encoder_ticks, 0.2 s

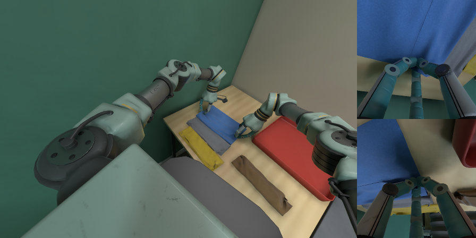R joints 85 -4 -119 37 -76 91 -26, 565 20 26, -28 20 -94, -83 -53 14, 0, tips 0 -6 148, 6 3 149, -10 5 149. L joints 86 21 -115 43 -96 98 -147, 596 255 28, -24 -3 -97, -68 -70 19, 0, tips 0 7 148, 7 -2 149, -8 -5 149. Torso joints 362. Base. Camera 87 51 592, 49 41 -77, 64 -77 0
3016,2005,693,2463,1179,3080,1748,0,0,-6,148,6,3,149,-10,5,149,3028,2288,739,2534,955,3167,373,0,0,7,148,7,-2,149,-8,-5,149,362,0,0,2048

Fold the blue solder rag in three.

3009,1996,690,2437,1179,3089,1731,6,0,7,141,-12,-7,137,10,-6,137,3020,2269,736,2492,958,3176,347,0,0,-2,144,-5,3,143,3,2,143,362,0,0,2048
